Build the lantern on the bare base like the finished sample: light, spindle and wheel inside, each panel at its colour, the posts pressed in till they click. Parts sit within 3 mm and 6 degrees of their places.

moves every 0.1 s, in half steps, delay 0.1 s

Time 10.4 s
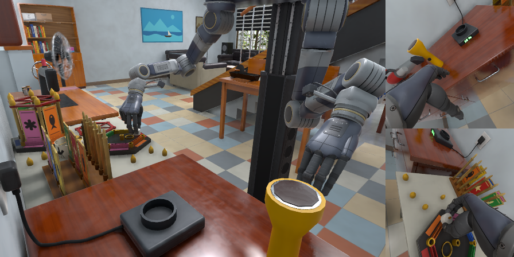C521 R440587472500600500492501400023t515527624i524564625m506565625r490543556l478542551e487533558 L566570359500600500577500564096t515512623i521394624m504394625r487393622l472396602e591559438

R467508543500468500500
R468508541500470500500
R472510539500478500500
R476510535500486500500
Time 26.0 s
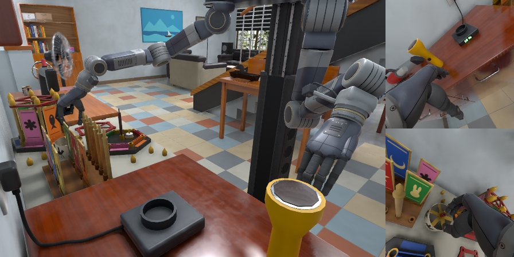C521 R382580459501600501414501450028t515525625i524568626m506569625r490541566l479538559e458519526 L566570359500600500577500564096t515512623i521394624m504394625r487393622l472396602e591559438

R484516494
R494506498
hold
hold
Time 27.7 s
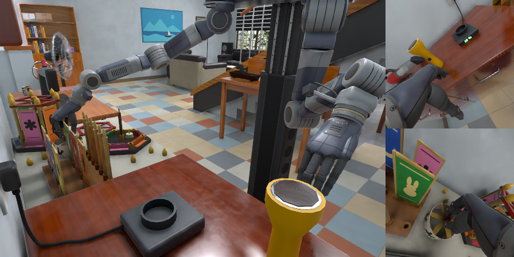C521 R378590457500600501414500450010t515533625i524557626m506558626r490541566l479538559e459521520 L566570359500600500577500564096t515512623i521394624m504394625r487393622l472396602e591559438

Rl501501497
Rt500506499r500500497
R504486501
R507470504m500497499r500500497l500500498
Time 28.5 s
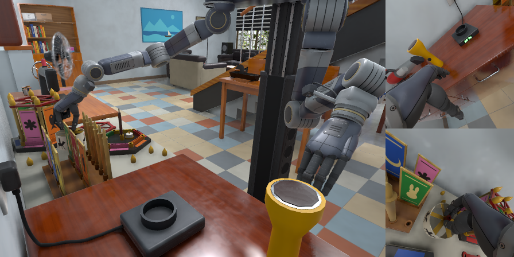C521 R382580459499600500414500450009t515534625i524557625m506559625r490541560l479540555e459519528 L566570359500600500577500564096t515512623i521394624m504394625r487393622l472396602e591559438

R554410522e508482556
R556412527e510480553
R562416529e513482550
R565422531498500499500e515484550
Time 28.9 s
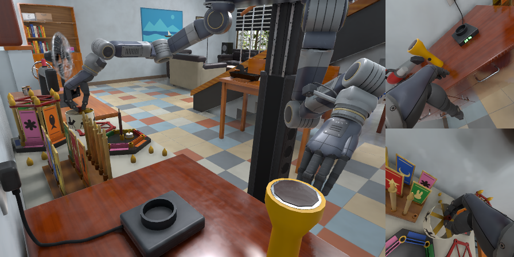C521 R395558465499600500413499450009t515534624i524557625m506559625r490542559l478541554e462515545 L566570359500600500577500564096t515512623i521394624m504394625r487393622l472396602e591559438

R572432535e520488551
R579446540e527494552
R579470540e534506547
R573498538e540516542
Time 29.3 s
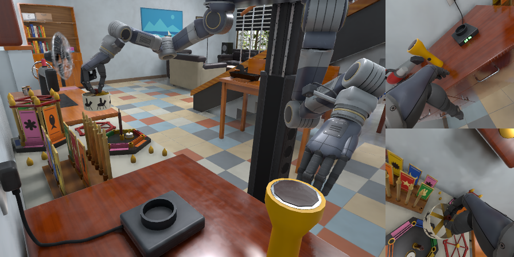C521 R410545473499600500413499450009t515534624i524557625m506559625r490542559l478541554e469514556 L566570359500600500577500564096t515512623i521394624m504394625r487393622l472396602e591559438

R561526530
R547548524
R530558515
R516558506
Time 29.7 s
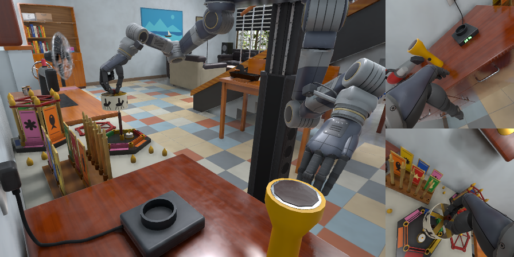C521 R422552479499600500413499450009t515534624i524557625m506559625r490542559l478541554e479522562 L566570359500600500577500564096t515512623i521394624m504394625r487393622l472396602e591559438

R507546504e517518501
R504528501
R502512501
hold
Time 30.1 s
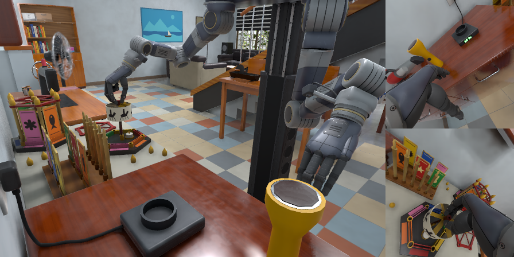C521 R424561480500600500413500450009t515534624i524557625m506559625r490542559l478541554e482525562 L566570359500600500577500564096t515512623i521394624m504394625r487393622l472396602e591559438

hold
hold
hold
R503500500503500503500
R502504501505500504500
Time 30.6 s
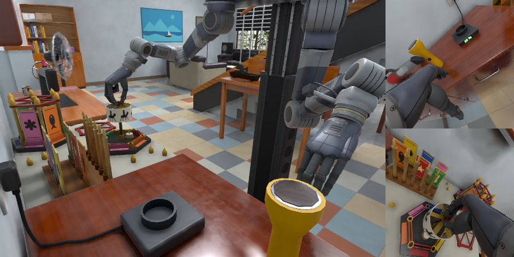C521 R423561480499600501413500450009t515534624i524557625m506559625r490542559l478541554e481525562 L566570359500600500577500564096t515512623i521394624m504394625r487393622l472396602e591559438

R502508501
R502510501
R503512500
R503514500
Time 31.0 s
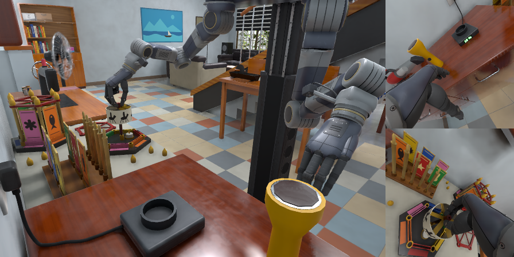C521 R423564480498600502413499450009t515534624i524557625m506559625r490542559l478541554e482526562 L566570359500600500577500564096t515512623i521394624m504394625r487393622l472396602e591559438

R502518501
R502518501
hold
hold
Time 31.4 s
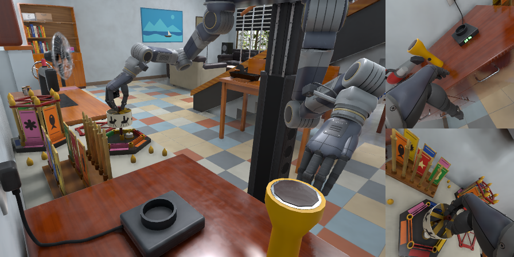C521 R423567480498600502413499450009t515534624i524557625m506559625r490542559l478541554e483527561 L566570359500600500577500564096t515512623i521394624m504394625r487393622l472396602e591559438

hold
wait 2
R502502501t500503499i500499500m500498499
Rt499500500i500499500m500499500
R503502500t500498500i500502500m500502500
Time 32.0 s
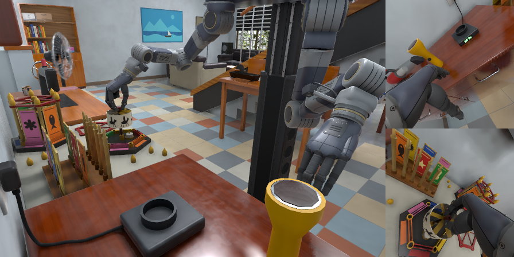C521 R423568480498600502413499450010t515534624i524558626m507559625r490542559l478541554e484528561 L566570359500600500577500564096t515512623i521394624m504394625r487393622l472396602e591559438

R503500500t500497500i500503500m500503500
Rt500496500i500505500m500504500
Rt500496500i500506500m500505500r500500502l500500501
Rr500499504l500500502
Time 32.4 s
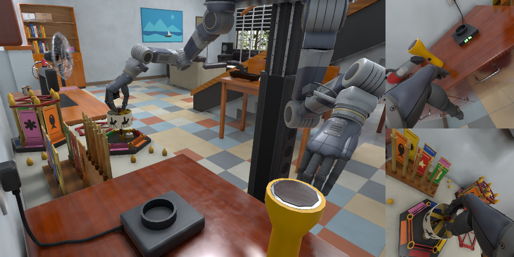C521 R423568480498600502413499450017t515530625i524561626m507563626r490542559l478541554e484528561 L566570359500600500577500564096t515512623i521394624m504394625r487393622l472396602e591559438

Rr500499505
Rr500499504l500500502
R502492501
R502482501r500500502l500500502
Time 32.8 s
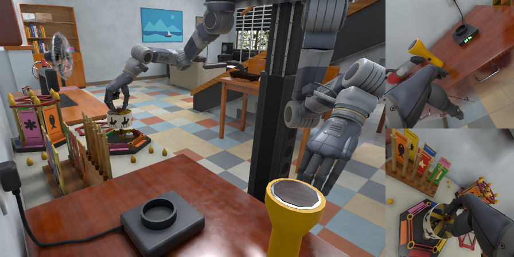C521 R423567480498600502413499450022t515528624i524565625m507566626r490540565l478541556e483528561 L566570359500600500577500564096t515512623i521394624m504394625r487393622l472396602e591559438

R500472497
R496462489
R484456476500498500500t501504499i499498499m500498499l501499502e458472485
R470458459499496502500t501507499i499497500m500497499r500500498l501499500e444464471
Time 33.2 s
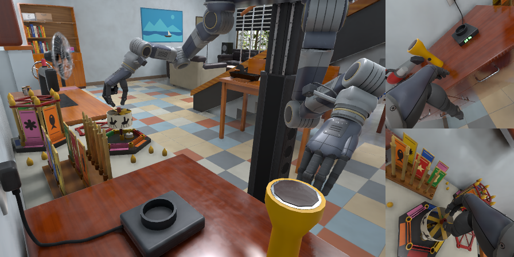C521 R421560477498600502414499449021t515529624i524565625m507565625r490540566l478540558e478524560 L566570360500600500577500564096t515512623i521394624m504394625r487393622l472396602e591559438

R454464446499494502500t500503500i499499500m500498500r499500500l501499501
R444474437497492503500t500504499i500498499m500498499r500500498l500500499
R438484431497490503500t500497500i500501500m500500501r500500501l500500501
R438494431497490503500e454478437
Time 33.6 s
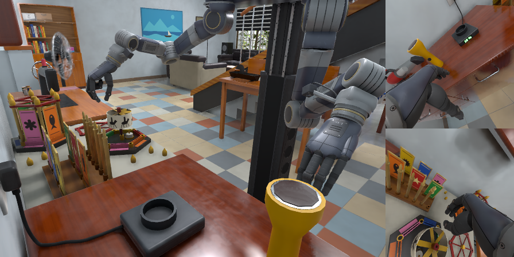C521 R409554463497600500417498444014t515534623i523562625m506563625r490540565l479540558e465518548 L566570359500600500577500564096t515512623i521394624m504394625r487393622l472396602e591559438

R439502430495492503500i500501501e461480435
R443510428495492503500t500498501e466486429
R450516426496492505500e471490426
R461522425496492505500e477492425
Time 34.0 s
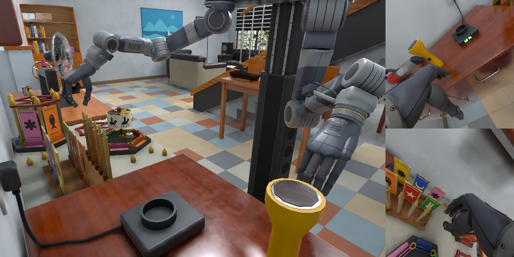C521 R396556447496600497421495439018t515530624i523563625m507563626r490540566l479540559e457514533 L566570360500600500577500564096t515512623i521394624m504394625r487393622l472396602e591559438

R476522430497494503500
R491520440
R502516457
R506510474
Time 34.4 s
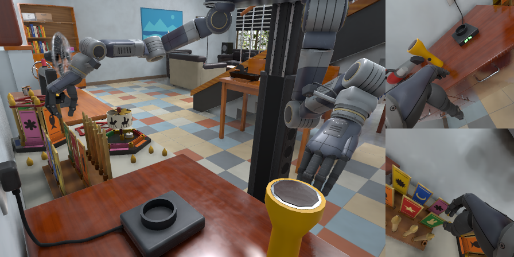C521 R392561433495600496423494437019t515530625i523563625m507563626r490540566l479540559e455513520 L566570359500600500577500564096t515512623i521394624m504394625r487393622l472396602e591559438

R505506488
R503502497
hold
hold
hold
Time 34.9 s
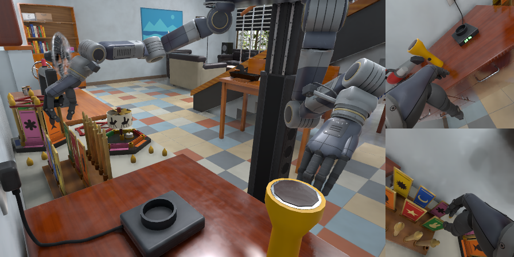C521 R393562431495600496423494437019t515530625i523563625m507563626r490540566l479540559e455513518 L566570359500600500577500564096t515512623i521394624m504394625r487393622l472396602e591559438

hold
R503510503
R505520504499498502500t500505500i500496500m500495500
R505528504t500506500i500495500m500494500
R504528501t500506500i500494500m500494500
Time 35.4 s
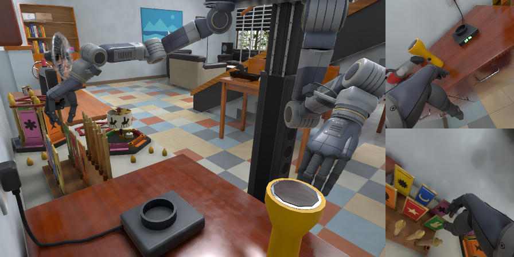C521 R393566432494600496423493436012t515533625i523560626m507560626r490540566l479540559e456516519 L566570359500600500577500564096t515512623i521394624m504394625r487393622l472396602e591559438

R503522500t500505500i500494500m500494500
R502514501t500505500i500494500m500494500
Rt500505500i500494500m500494500
Rt500503500m500498499
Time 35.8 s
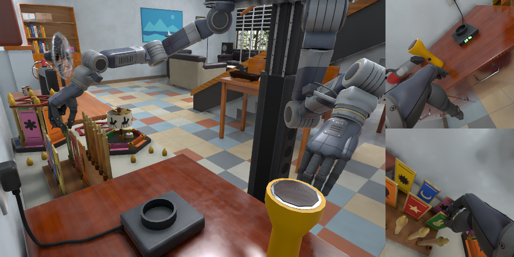C521 R393569432494600496423493436001t515538625i524554626m507554627r490540566l479540559e457517518 L566570359500600500577500564096t515512623i521394624m504394625r487393622l472396602e591559438

Rt501514495i499494497m499493496r500500499l500500499
Rt503527487i497489494m498488492r500500497l500500497
Rt505535481i496484492m498483490
Ri496484492r500500497l501501497
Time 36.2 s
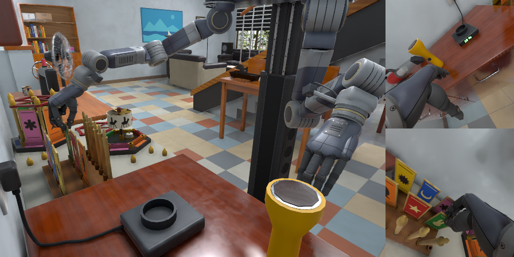C521 R393570432494600496423493436000t515540624i524553625m505553625r490540563l478540557e457517518 L566570359500600500577500564096t515512623i521394624m504394625r487393622l472396602e591559438

Ri496483492m500483490r500500497l501501498
R502486501l501501498
R503472503t504532483r500500497l500500498
R503458503e490480505
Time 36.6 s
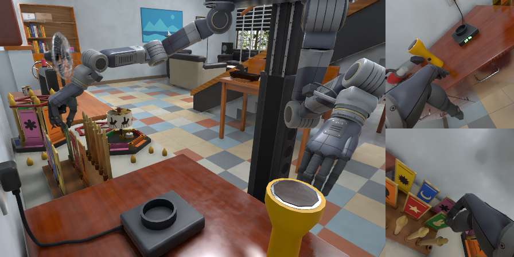C521 R393567432494600496423493436000t515540624i516553625m506553625r490540560l479541554e457516519 L566570359500600500577500564096t515512623i521394624m504394625r487393622l472396602e591559438

R502450507500504500500r500501497l500500498e489476507
R504450519500510500500e493480515
R505454531500518500500t503532483i503482492r500501498l500501498
R508462541500526500500
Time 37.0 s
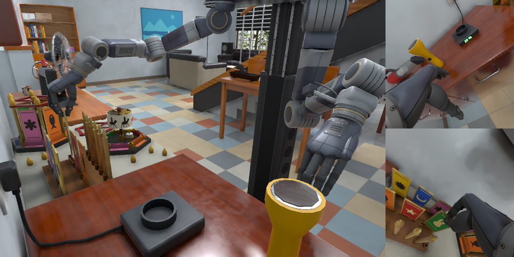C521 R394556436494600496419492442000t516540624i517554625m505552625r490541558l478541552e455512523 L566570359500600500577500564096t515512623i521394624m504394625r487393622l472396602e591559439

R510470550500532500500t502532483i502481491m499485491r500501499
R511482559500534500500
R511490559500534500500t500532483i499482492r499501499
R511498559500534500500e508506528
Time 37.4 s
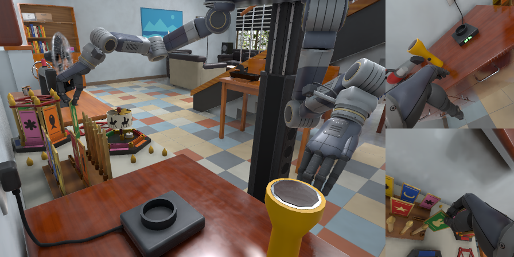C521 R396552448493600497407492465000t517540624i520554625m507552625r490542557l478541551e457514530 L566570359500600500577500564096t515512623i521394624m504394625r487393622l472396602e591559439

R512502560500534500500
R512506560500536500500
R511510559500536500500
R511512559501534498500t498532483i500481491r500501499
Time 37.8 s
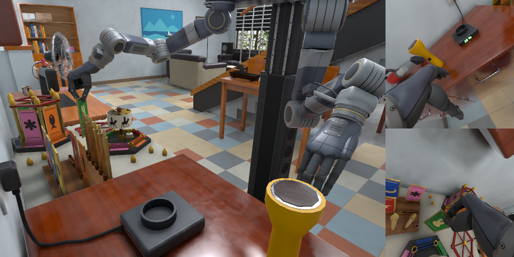C521 R398554461492600499401492492000t517540624i519554625m507551625r490542556l478542551e460517536 L566570359500600500577500564096t515512623i521394624m504394625r487393622l472396602e591559438

R511512559501534498500e511510518
R511514559502534501500e511510518
R512514557502534501500i498484493
R512514554500534500500
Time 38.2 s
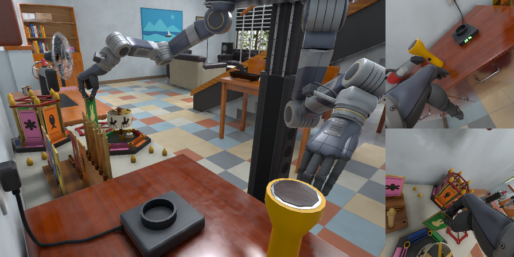C521 R400557474492600501402492518000t516540624i524553625m507553625r490543556l478542551e463520540 L566570359500600500577500564096t515512623i521394624m504394625r487393622l472396602e591559438

R510514553500530500500i496486494
R510514547500522500500i494491496m497482490
R508512543500516500500
R508510533t503532484i495489495m497481489
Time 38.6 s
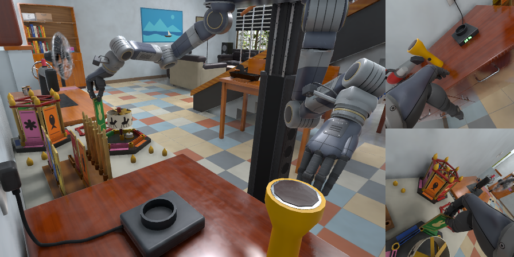C521 R401560485492600502407492536000t512541624i525552625m507554626r490543556l478542551e467524544 L566570359500600500577500564096t515512623i521394624m504394625r487393622l472396602e591559438

R506506521503504500500e507500514
R504502511t505531484i496487494e499494507
R503500503500500500500
Ri497485493
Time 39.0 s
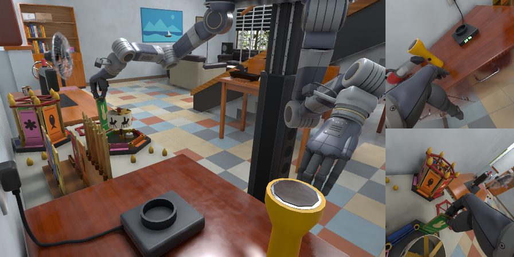C521 R402561488492600503408491537000t512541624i522552625m507554626r490543556l478542551e468524546 L566570359500600500577500564096t515512623i521394624m504394625r487393622l472396602e591559438

hold
hold
R510500495502506504500
R516502490505512507500t507531484i499484492m498480488
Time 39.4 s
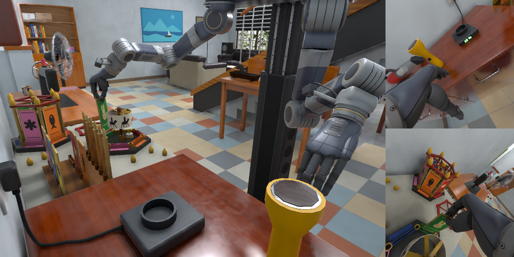C521 R403561488491600504408490539000t511541623i521553625m507554626r490543556l478542551e468524545 L566570360500600500577500564096t515512623i521394624m504394625r487393622l472396602e591559438

R518504489504514508500
R515504489502512507500
R511504493502506504500
R506502500502504501500t509531484
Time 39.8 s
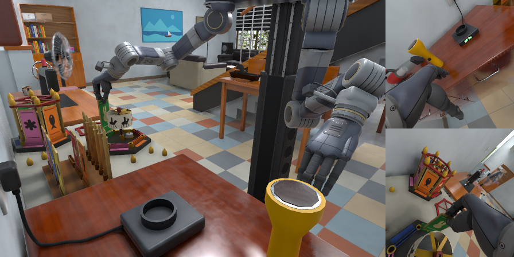C521 R405563485487599507412485546000t511541623i520552625m506554626r490543556l478542551e467526541 L566570359500600500577500564096t515512623i521394624m504394625r487393622l472396602e591559438

R503504500
R502506501
R502510501
R502510501
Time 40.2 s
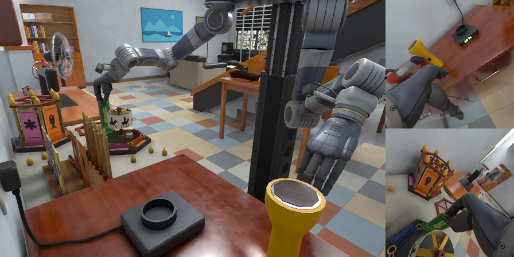C521 R405564485486599507413485547000t511541623i520553625m506554626r490543556l478542551e468526541 L566570359500600500577500564096t515512623i521394624m504394625r487393622l472396602e591559438

R503508500
hold
hold
hold
hold
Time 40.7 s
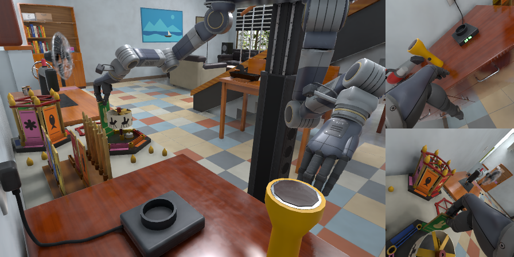C521 R405564485486599507413484547000t511541623i520553625m506554626r490543556l478542551e468527541 L567570359500600500577500564096t515512623i521394624m504394625r487393622l472396602e591559438

R503506503
R503502503t510531484m499480488
R503494503
R503486500
R502484501
R502488501
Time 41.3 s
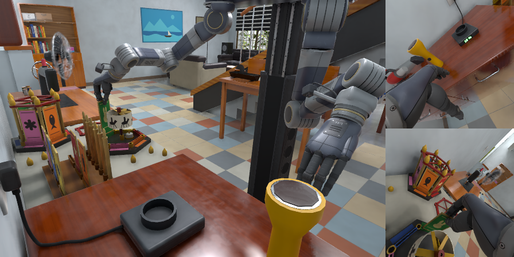C521 R405563485487599507413485547000t512541624i520553625m506554626r490543556l478542551e467526541 L566570359500600500577500564096t515512623i521394624m504394625r487393622l472396602e591559438

hold
R499496502
R497498503
R495500503
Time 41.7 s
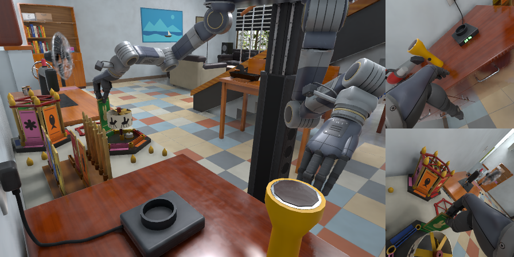C521 R405561485487599507413485547000t512541624i521553625m506554626r490543556l478542551e467526541 L566570359500600500577500564096t515512623i521394624m504394625r487393622l472396602e591559438

R493500505
R492498506e495490503
R493498505
R496498505
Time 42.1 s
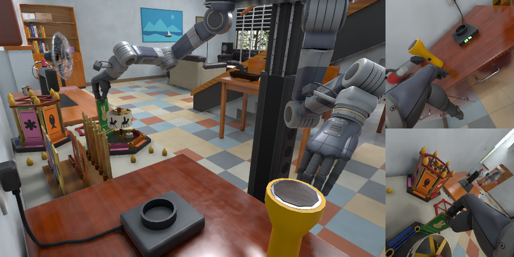C521 R403561487487599507413485547000t512541624i521553625m506554626r490543556l478542551e466524541 L566570359500600500577500564096t515512623i521394624m504394625r487393622l472396602e591559438

R497498503
hold
hold
Rt510531483m499480487
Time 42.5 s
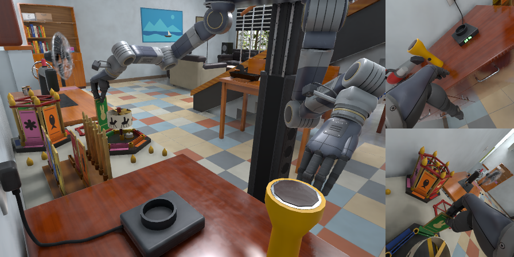C521 R402561487487599507413485547000t512541624i521553625m506554626r490543556l478542551e466524542 L566570359500600500577500564096t515512623i521394624m504394625r487393622l472396602e591559438

hold
hold
hold
R508500496500494500500
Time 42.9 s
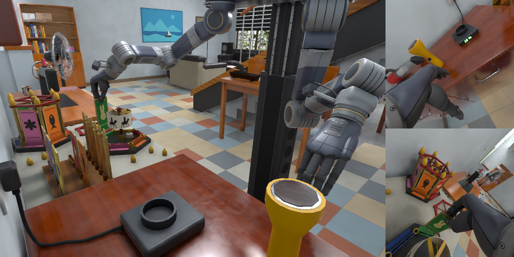C521 R402561487487599507413485547000t513541623i521553625m506553625r490543556l478542551e466524541 L566570359500600500577500564096t515512623i521394624m504394625r487393622l472396602e591559438

R515502494499490502500
R518504494499490502500
R514504496500490500500
R510502498
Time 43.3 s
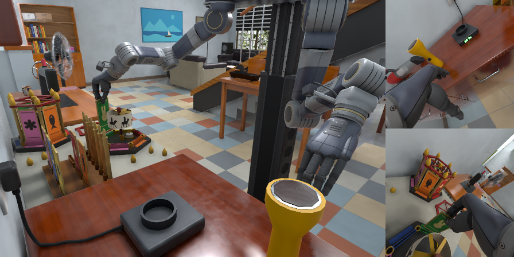C521 R405562486486599506410485541000t513541623i520554625m506553625r490543556l478542551e468526544 L566570359500600500577500564096t515512623i521394624m504394625r487393622l472396602e591559438

R506502500
R503504500
R502506501
R503510500
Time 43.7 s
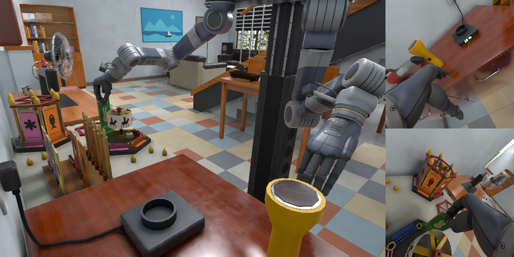C521 R405563485486599506409485539000t513541623i520554625m506553625r490543556l478542551e469526544 L566570359500600500577500564096t515512623i521394624m504394625r487393622l472396602e591559438

R502510501
R503510500500498500500
hold
hold
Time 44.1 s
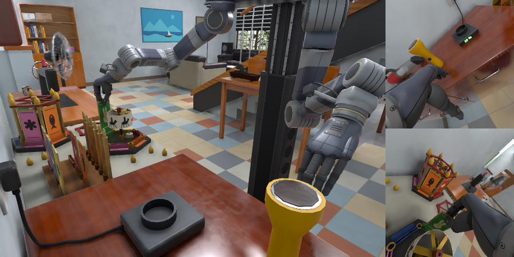C521 R405564485485599506409484539000t513541623i520554625m506553625r490543556l478542551e469527544 L567570359500600500577500564096t515512623i521394624m504394625r487393622l472396602e591559438

hold
Rt509531485i499482492m499482489
hold
hold
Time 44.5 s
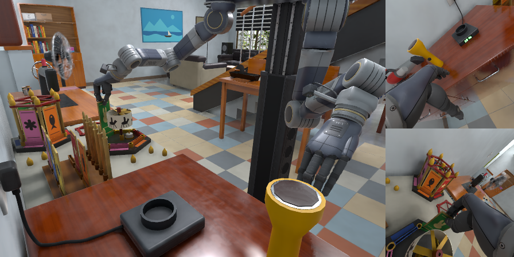C521 R405564485485599506409484539000t513541623i521554625m506553625r490543556l478542551e469527544 L567570359500600500577500564096t515512623i521394624m504394625r487393622l472396602e591559438

R503508500i498484492m499481488
R503506500
R502504501t508531484i497486494
R502502501i496489496m499482490
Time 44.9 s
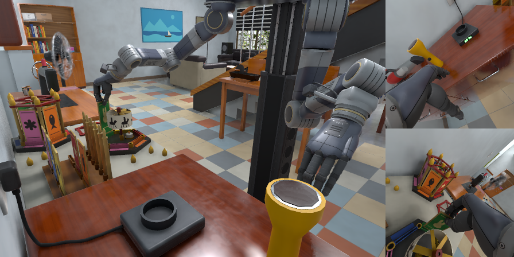C521 R405564485485599506409484538000t516540624i526553625m505553625r490543556l478542551e469527544 L567570359500600500577500564096t515512623i521394624m504394625r487393622l472396602e591559438

hold
Ri496485493
Rt505530485m498481488
hold
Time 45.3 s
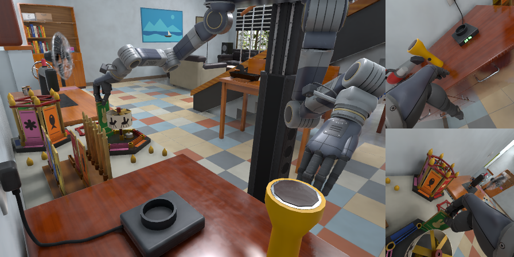C521 R405564485485599506409484538000t517541624i526554626m507552625r490543556l478542551e469527544 L566570359500600500577500564096t515512623i521394624m504394625r487393622l472396602e591559438

hold
R503498500
R502496501
R502494501
hold
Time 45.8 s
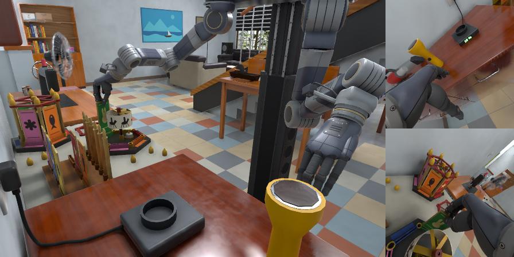C521 R405564485486599506409484538000t517540624i526554626m506552625r490543556l478542551e469526544 L566570359500600500577500564096t515512623i521394624m504394625r487393622l472396602e591559438

R503496500499492502500
R503498500500482500500
R503498503500482500500e508492522
R503498503500486500500
